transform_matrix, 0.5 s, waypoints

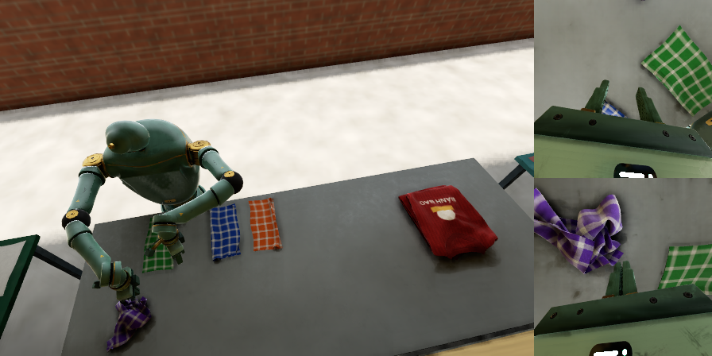R 663 -60 874, 1 -2 -100, -97 -23 -1, 2. L 577 122 959, 13 -11 -99, -86 -51 -6, 49. Base. Camera 1036 463 1955, -62 6 -78, 15 99 -4
right matrix: 0.232 -0.973 0.010 0.663 -0.972 -0.232 -0.018 -0.060 0.020 -0.005 -1.000 0.874; gripper: 0.002
left matrix: 0.500 -0.856 0.132 0.577 -0.851 -0.513 -0.107 0.122 0.159 -0.059 -0.986 0.959; gripper: 0.049
base: 0.000 0.000 0.000

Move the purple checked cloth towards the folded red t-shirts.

right matrix: 0.192 -0.981 0.007 0.668 -0.981 -0.193 -0.012 -0.056 0.013 -0.005 -1.000 0.839; gripper: 0.006
left matrix: 0.500 -0.856 0.131 0.577 -0.851 -0.514 -0.107 0.122 0.159 -0.059 -0.986 0.959
base: 0.000 0.000 -0.001
